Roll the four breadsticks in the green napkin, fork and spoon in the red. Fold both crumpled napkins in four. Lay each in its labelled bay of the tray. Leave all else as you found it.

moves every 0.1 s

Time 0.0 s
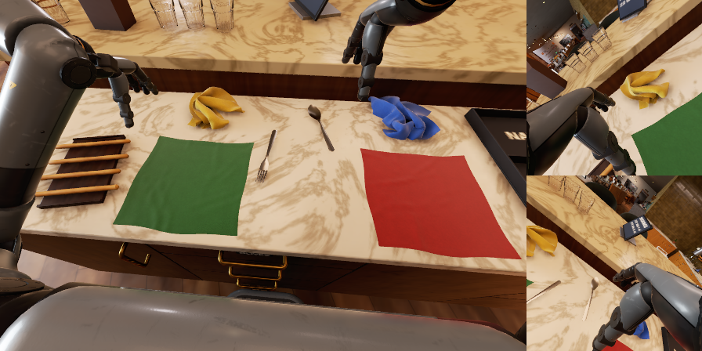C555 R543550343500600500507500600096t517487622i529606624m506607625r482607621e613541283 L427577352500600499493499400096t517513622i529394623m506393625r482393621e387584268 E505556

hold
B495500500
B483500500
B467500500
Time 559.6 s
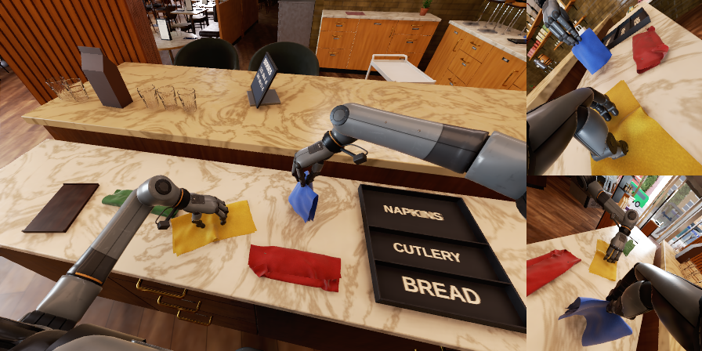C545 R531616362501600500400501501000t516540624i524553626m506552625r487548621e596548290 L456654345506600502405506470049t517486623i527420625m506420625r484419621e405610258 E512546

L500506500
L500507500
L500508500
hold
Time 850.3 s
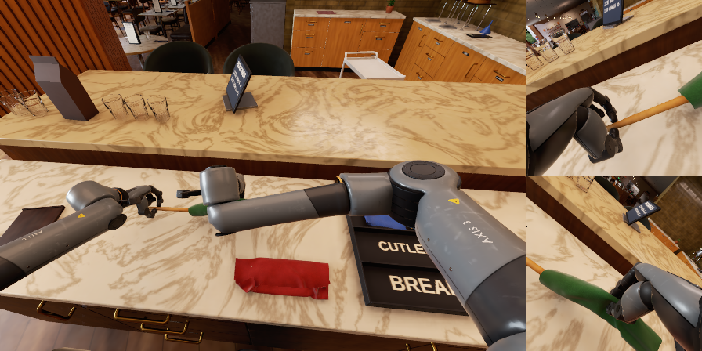C545 R475624347500600501505499600000t516537624i524551625m506552625r487555620e563565305 L410646352525597498507496400001t517468608i525444608m506455563r486458556e376574244 E506546

L501500499
hold
Li500504498
hold
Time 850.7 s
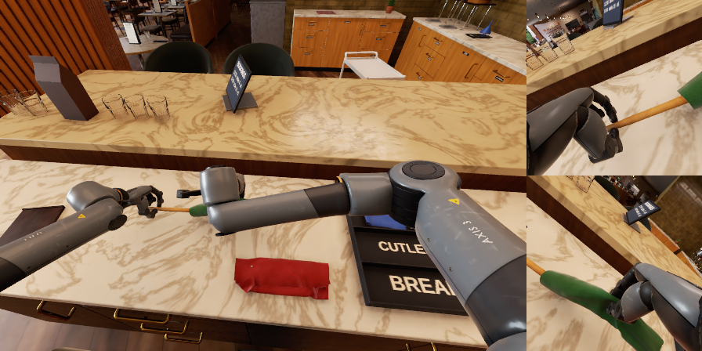C545 R475624347500600501505499600000t516537624i524551625m506552625r487555620e563565305 L410646351525597498507496400001t517468608i525444608m506455563r486458556e376574244 E506546

Lt502494497
hold
hold
hold
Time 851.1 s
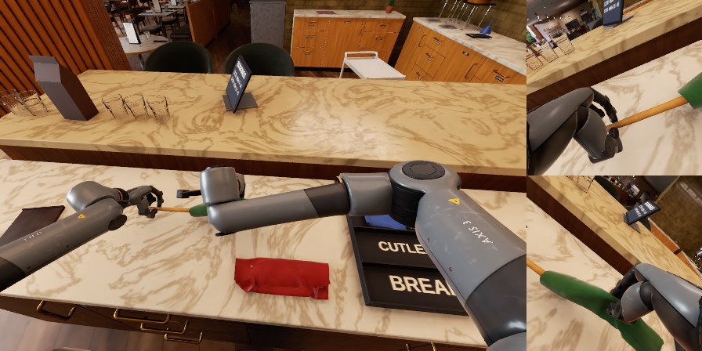C545 R475624347500600501505499600000t516537624i524551625m506552625r487555620e563565305 L410646351525597498507496400001t517467607i525444608m506455563r486458556e376574244 E506546

hold
hold
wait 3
L498500500500499500500
L496500499
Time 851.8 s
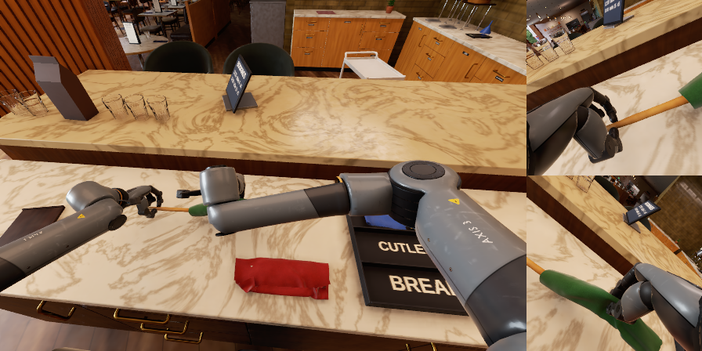C545 R475624347500600501505499600000t516537624i524551625m506552625r487555620e563565305 L410646351525597498507496400001t517467607i525444608m506455563r486458556e376574244 E506546

L494500498500498500500
L492501497499496500500
L492501497499496499500
L493501498499497499500
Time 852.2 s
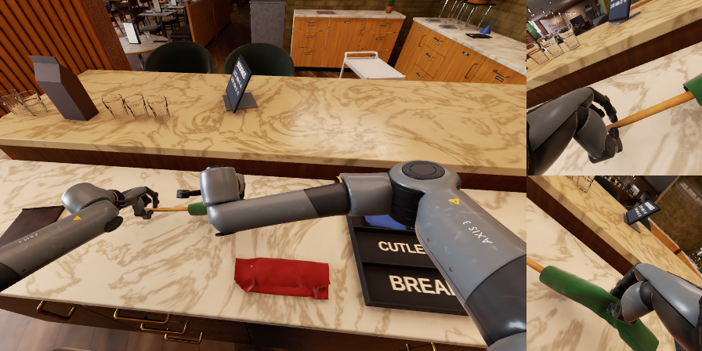C545 R475624347500600501505499600000t516537624i524551625m506552625r487555620e563565305 L406647350526597498512495401001t517467607i525444608m506455563r486458556e376573243 E506546

L495501498499498499500
L497502499499499499500
L499502500499500498500
L500502500500500497500
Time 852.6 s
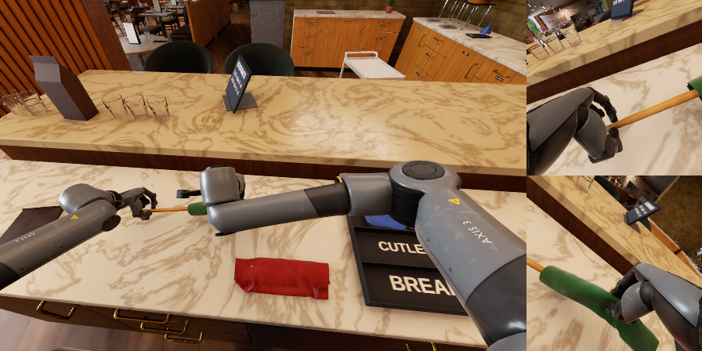C545 R475624347500600501505499600000t516537624i524551625m506552625r487555620e563565305 L405648350528596497513493401001t517467607i525444608m506455563r486458556e376573243 E506546

L500501500500500497500
L500502500500500497500
L500502500500500496500
L500502500499500496500
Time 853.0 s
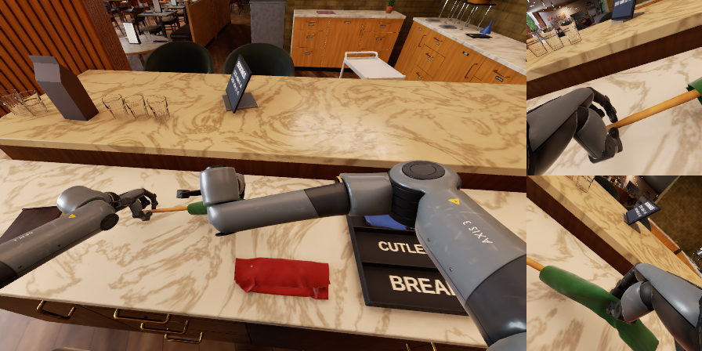C545 R475624347500600501505499600000t516537624i524551625m506552625r487555620e563565305 L405648350533594497513493401001t517467607i525444608m506455563r486458556e376573243 E506546

L501501501499500497500
L501500501500500498500
hold
hold
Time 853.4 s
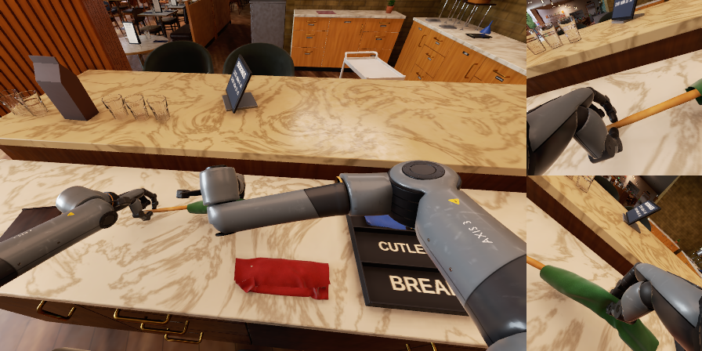C545 R475624347500600501505499600000t516537624i524551625m506552625r487555620e563565305 L406649350536593497513492401001t517467607i525444608m506455563r486458556e376572243 E506546

L500500500
hold
hold
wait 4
L501499499
